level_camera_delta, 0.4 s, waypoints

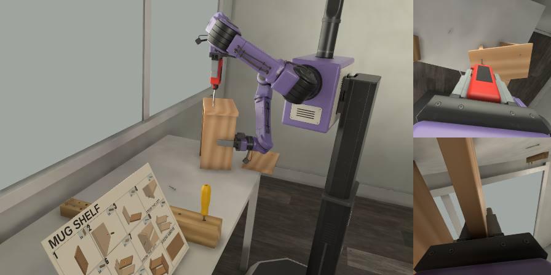R 104 555 1496, -100 -1 -3, 3 0 -100, 22. L 59 241 1495, 0 100 0, 27 0 96, 46. Base. Camera 1458, 3 34 94, 100 -7 0

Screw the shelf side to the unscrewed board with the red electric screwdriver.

R499501501500499500478 L501498500500500500490 B500500500
